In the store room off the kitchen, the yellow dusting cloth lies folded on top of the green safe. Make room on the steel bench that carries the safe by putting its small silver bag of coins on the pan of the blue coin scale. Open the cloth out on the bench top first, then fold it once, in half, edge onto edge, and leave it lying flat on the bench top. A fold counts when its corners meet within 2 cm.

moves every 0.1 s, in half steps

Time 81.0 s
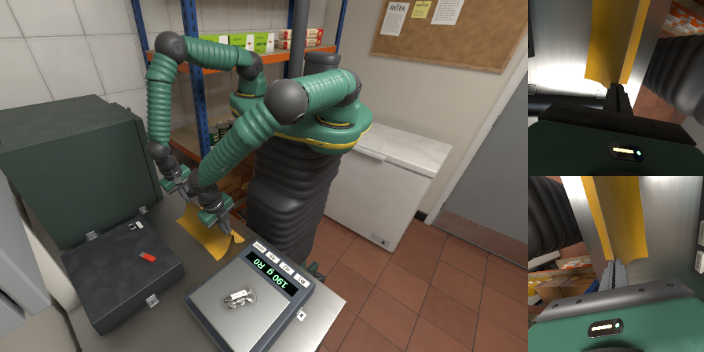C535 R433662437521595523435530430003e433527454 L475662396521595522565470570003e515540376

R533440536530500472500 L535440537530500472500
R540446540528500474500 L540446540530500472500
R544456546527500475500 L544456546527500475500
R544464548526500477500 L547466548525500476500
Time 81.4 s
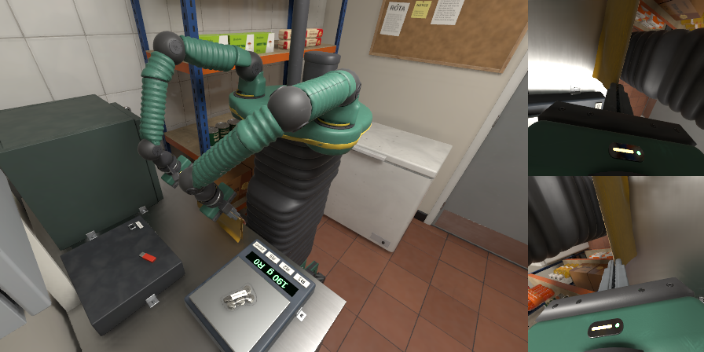C535 R440652445537583541443555439003e432527455 L483652405538583540557445561003e517543374

R537474538521500481500 L538476539518502481500
R526484526514500488500 L524482525514502488500
R512490514 L514490512507500493500
R505494506502500497500
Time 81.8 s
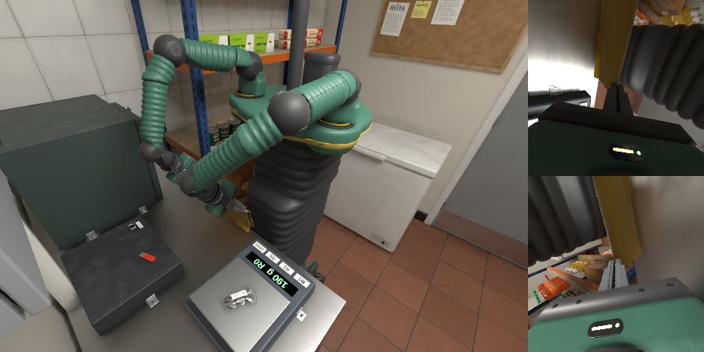C535 R445649450543577547448564444003e432529455 L488649409544577547552436556003e517545374

hold
hold
R502498501
hold
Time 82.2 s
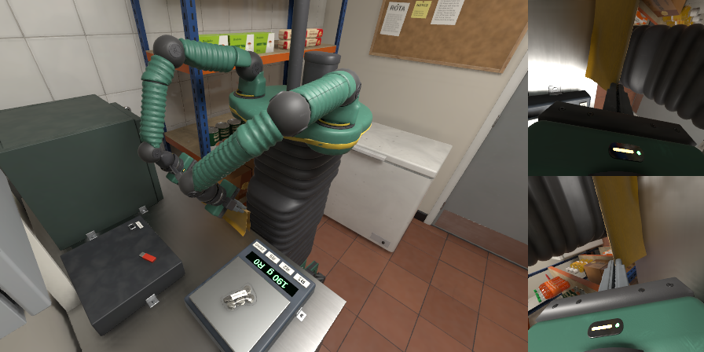C535 R445649450544576547448565444003e432530455 L488649410544577547552436556003e517545374

hold
R502500501
hold
hold
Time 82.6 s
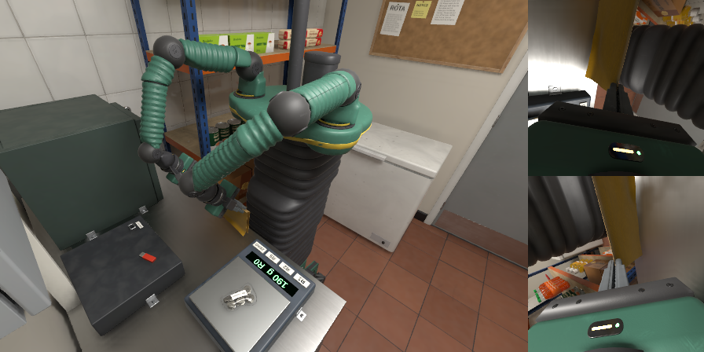C535 R445649450544576547448565444003e431530455 L488649409544577547552436556003e517545374

hold
hold
hold
hold
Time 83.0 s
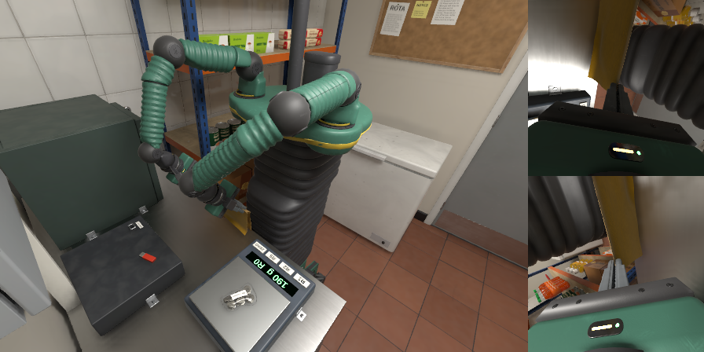C535 R445649450544576547448565444003e431530455 L488649409544577547552436556003e517545374

hold
R495504497498500503500 L496506495499500502500
R489514487497500505500 L489516487497500505500
R480528476493500507500 L479528478493500507500
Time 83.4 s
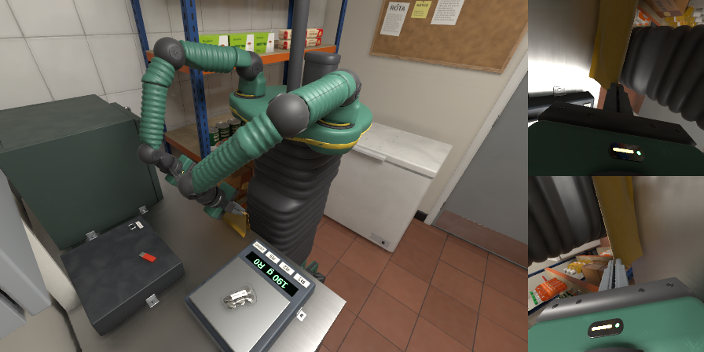C535 R443652448542578546447562443003e432531455 L486652408543578545554438557003e516546374

R470540466490500510500 L470540466490500510500
R465548463489500512500 L465550463487500511500
R464552460486500512500 L463552462486500512500
R464552460486500512500 L463554462486500512500
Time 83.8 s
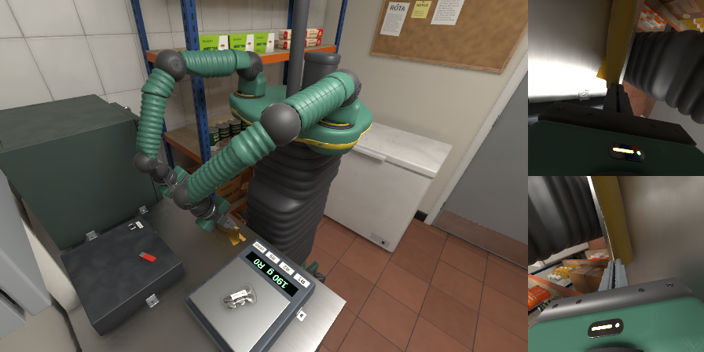C535 R435663439536585539442553438003e432539453 L478663399536585539558447562003e513553377

R464552460486500512500 L463554462486500512500
R465552463486500512500 L466552461486500512500
R467550464486500512500 L468550462488500514500
R471542468489500512500 L470542469489500512500
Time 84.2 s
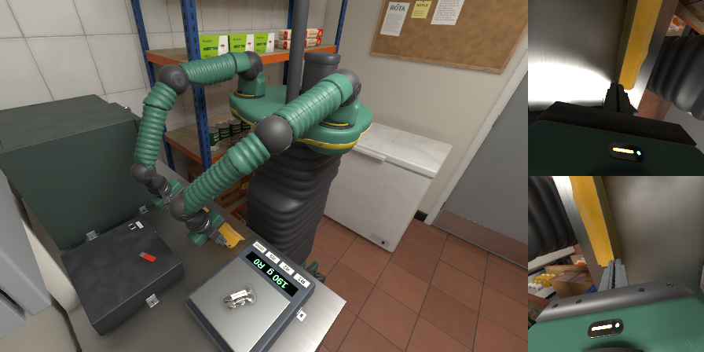C535 R427674431529591531438542434003e432549451 L470674391529590531562457566003e510561382

R475534473491500509500 L475534473491500509500
R484522481494500505500 L484524481494500505500
R493512490495500504500 L493514490495500504500
R498504496 L498504496
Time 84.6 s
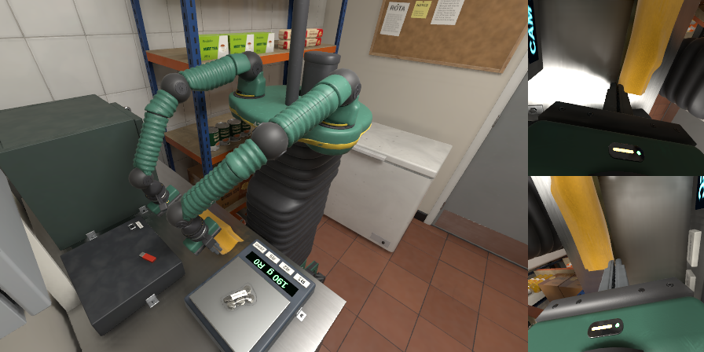C535 R424679427526593528437538432003e433555451 L467680387526592528563462567003e508567385

hold
hold
hold
hold
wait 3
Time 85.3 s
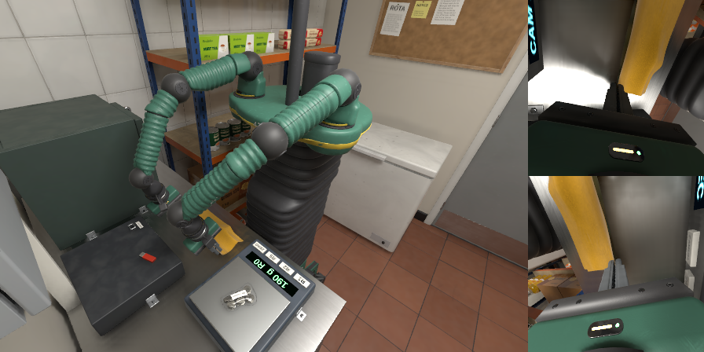C535 R424679427526593527437537432003e433555451 L467680387526593527563462568003e508567385

R501486498497500505500 L500488500497500505500e509486487
R498476496490500510500 L497478498490500510500e514460473
R497462493484500516500 L493462493483500517500e517426466
R494450491478500521500 L493448490478500521500e515408469
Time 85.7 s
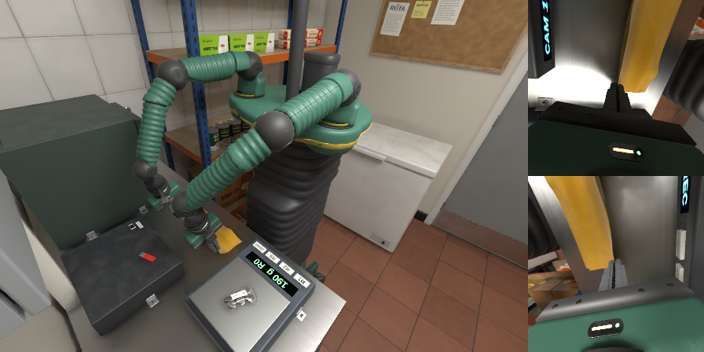C535 R423674425517597519434525430003e432545451 L465674386517597518566475570003e511558380

R491442491475500524500 L494440488474498523500
R493440490474500526500 L493440490473498525500
R489444487472500526500 L491444489473500528500
R489448485472498526500 L488448486473500528500
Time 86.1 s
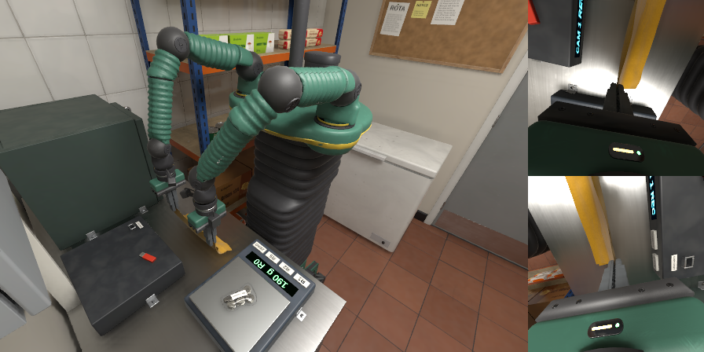C535 R420664423500600501431501427003e437524452 L463664383500600501568499573003e512534379

R487452484473500525500 L486452485473500525500
R486454485473500525500 L486454485473500525500e453422587
R488462486475500524500 L488460486475500522500e460440584
R489468487478500521500 L491466491479500519500e486468541
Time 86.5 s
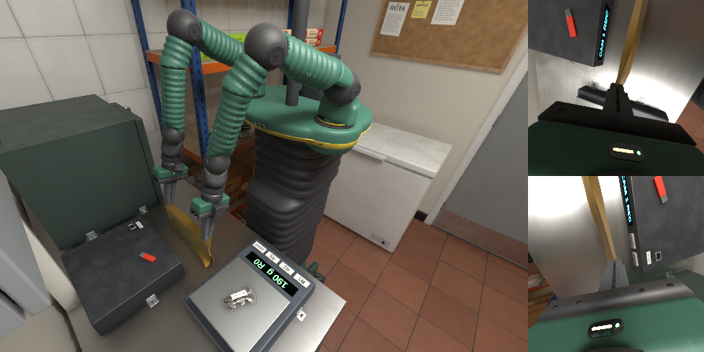C535 R417654419481596479434472430003e447513448 L459654380481596480566528570003e504517396

R489470487479500519500 L494472491479500519500e514490488
R489472485477500523500 L490476486475498524500e525506461
R490478483474500526500 L485478482473500528500e520522461
R489482485473500528500 L486482485473500528500e510530468
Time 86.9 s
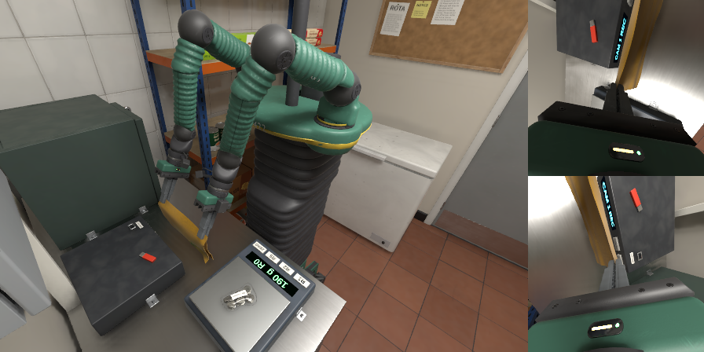C535 R414649416466586463441449437003e457513442 L457649376465586463559551563003e508517391

R489484487475500524500 L488484489475500524500e501534478
R492488494482500519500 L490488493481500516500
R494494498489500512500 L494492498487500511500
R497496500 L497494500
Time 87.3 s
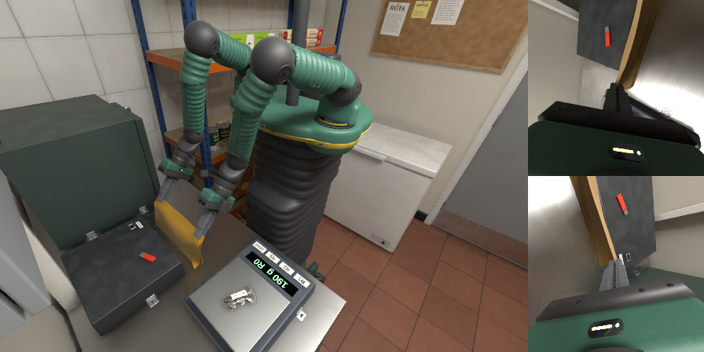C535 R412647415456577453448436444003e461519437 L455647375456577453552564556003e507522388

hold
hold
hold
hold
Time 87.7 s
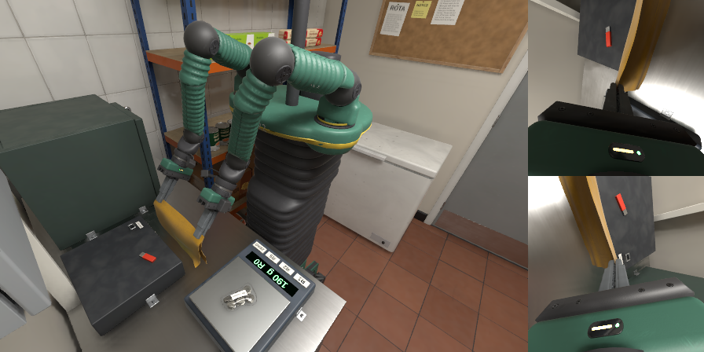C535 R412647415456577453448436444003e461519437 L455647375456577453552564556003e507523388

hold
hold
hold
hold
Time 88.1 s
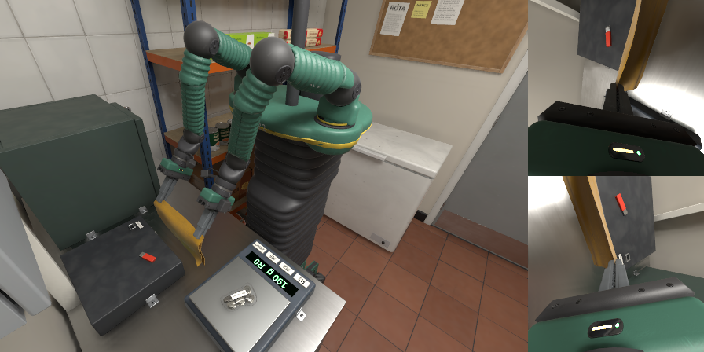C535 R412647415456577453448436444003e461519437 L455647375456577453552564556003e507523388

hold
hold
hold
hold
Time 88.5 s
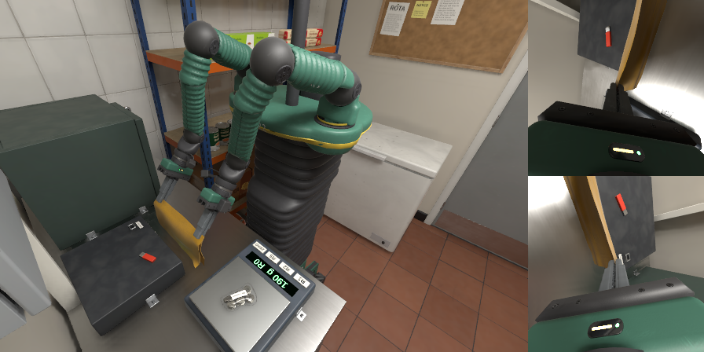C535 R412647415456577453448436444003e461519437 L455647375456577453552564556003e507522388

hold
hold
hold
hold
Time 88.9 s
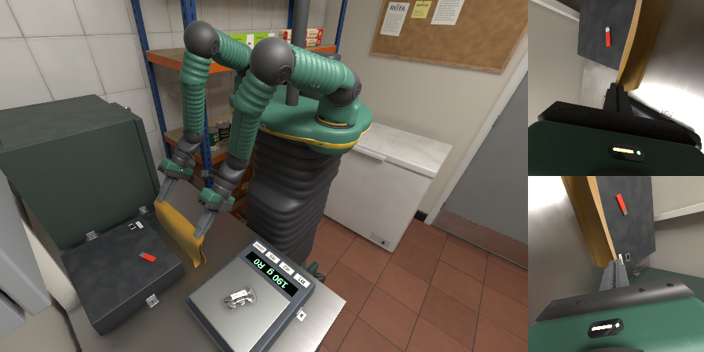C535 R412647415456577453448436444003e461519437 L455647375456577453552564556003e507522388

hold
hold
hold
hold
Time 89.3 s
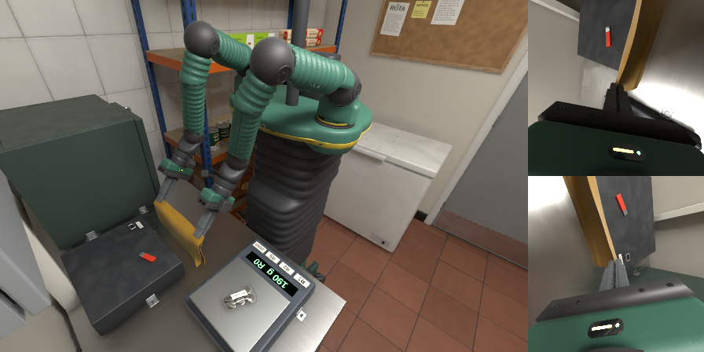C535 R412647415456577453448436444003e461519437 L455647375456577453552564556003e507522388

hold
hold
hold
hold
